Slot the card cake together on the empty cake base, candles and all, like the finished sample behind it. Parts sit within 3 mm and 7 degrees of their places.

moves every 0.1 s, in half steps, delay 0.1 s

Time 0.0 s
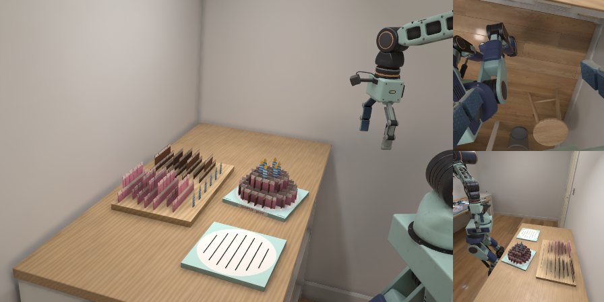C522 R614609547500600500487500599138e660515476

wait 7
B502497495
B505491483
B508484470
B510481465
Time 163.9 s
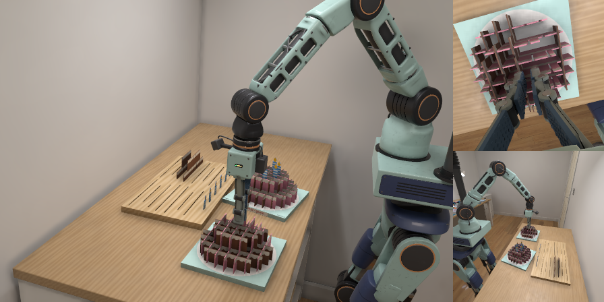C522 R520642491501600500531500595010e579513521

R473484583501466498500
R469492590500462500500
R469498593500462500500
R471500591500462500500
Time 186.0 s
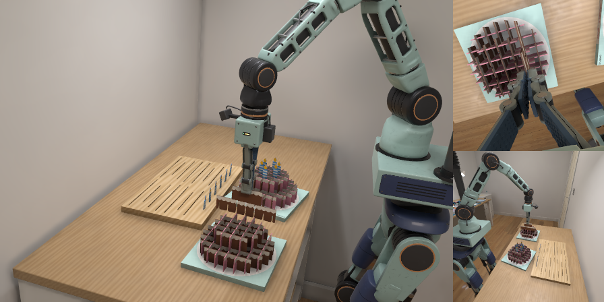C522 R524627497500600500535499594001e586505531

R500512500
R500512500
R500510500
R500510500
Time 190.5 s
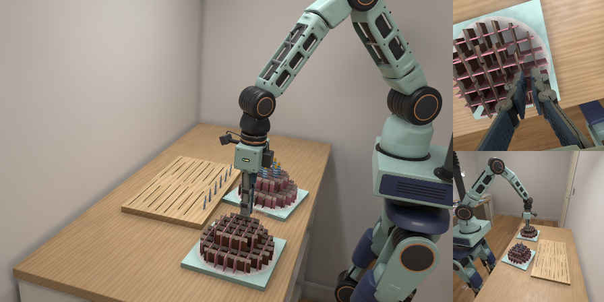C522 R525644499500600500535500594010e578510529

hold
hold
R500496503500496500500
R499490504500492500500
R491484511500482500500
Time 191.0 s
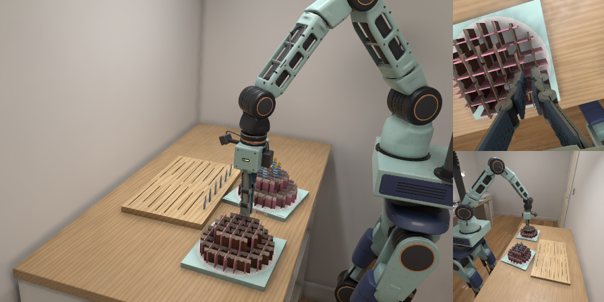C522 R525644500500600500534500594010e579510529

R484482518500472500500
R479484524500466500500
R475488529500462500500
R474492530501462498500
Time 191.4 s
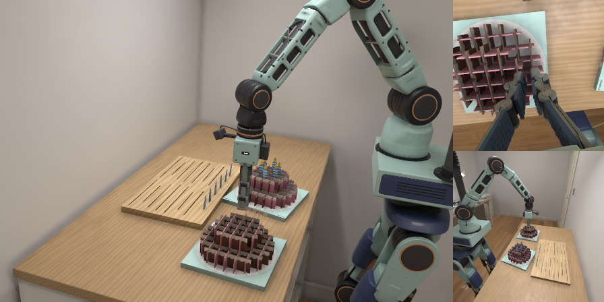C522 R522641503500600500516500599010e579510533

R474494530501462498500
R475496529500462500500
R475498531500462500500
R472498532500462500500
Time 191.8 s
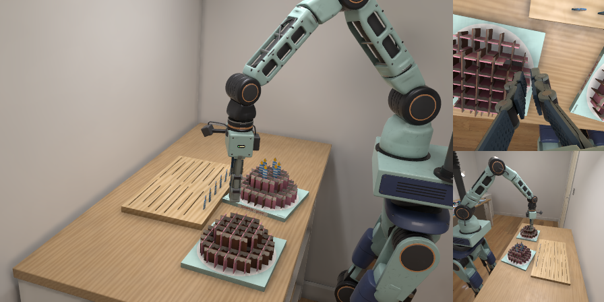C522 R516639510501600500487500599010e576511539

R474500533500462500500
R475500531500462500500
R474500530500462500500e487514533
R475502529500462500500
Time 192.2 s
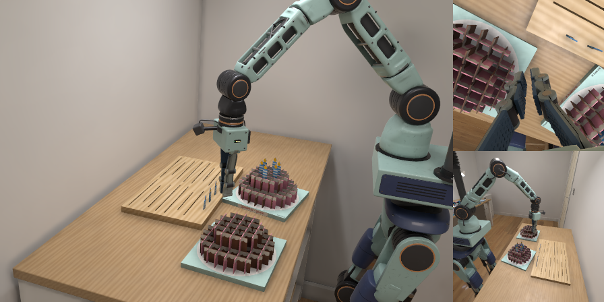C522 R511639516500600500459500591010e573513545

R475504531500462500500
R472504532502462501500
R474506530500462500500
R475508529500462500500
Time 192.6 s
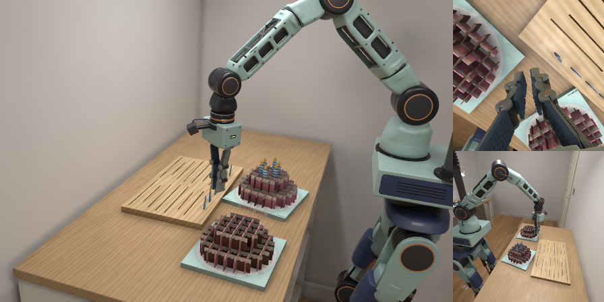C522 R505639523500600500435500576010e570517551

R476512530500462500500
R478516528502462501500
R478520526500464500500
R482522521500466500500
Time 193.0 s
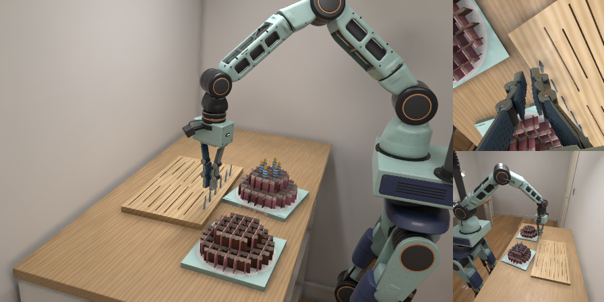C522 R499642530500600500414500550010e566523558

R486524517500468500500
R492520509502476501500
R495514506502486501500
hold
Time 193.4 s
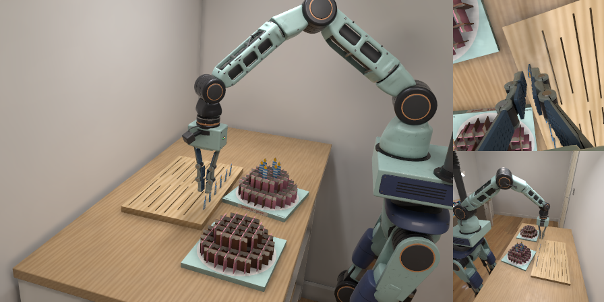C522 R496647533501600500406500533010e563526560

hold
R500500500500500500500
hold
hold
R501504498
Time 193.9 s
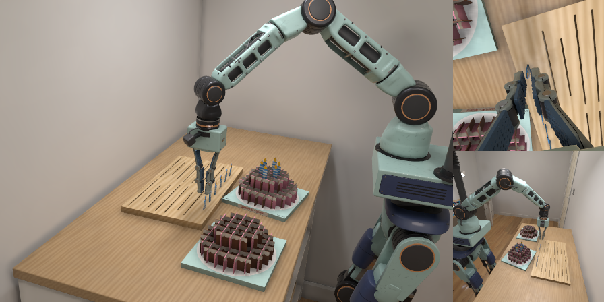C522 R496648533500600500405500530010e563527560

R503510497
R503522497
R501528498
R500524500
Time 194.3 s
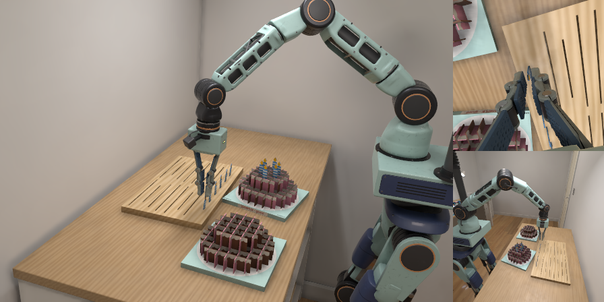C522 R497650533500600500405500530010e562528560

R497516500
hold
hold
R500500500500500500490
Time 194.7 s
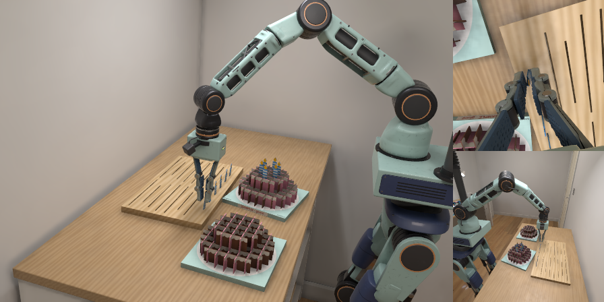C522 R496654533501600500405500530010e561530560

hold
hold
hold
hold
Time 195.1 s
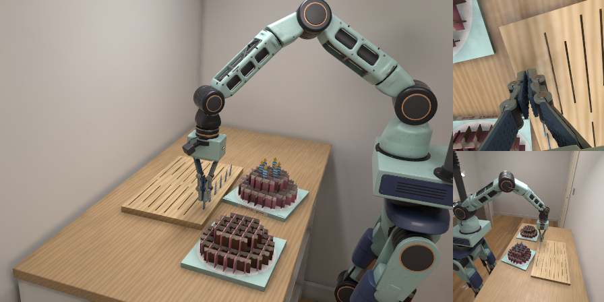C522 R496654533501600500405500530001e561530560

hold
R502488501
R502472501
R500446500
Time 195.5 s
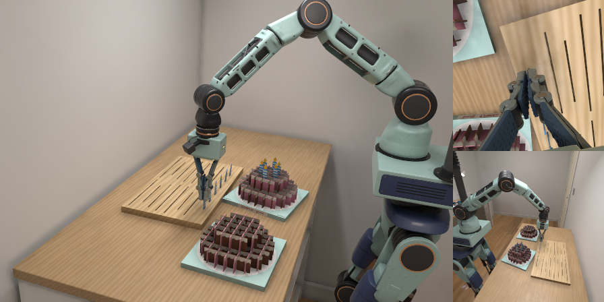C522 R496652533500600500405500530001e561530560

R500426497
R505412488500500500500
R510412474
R518432446500502500500
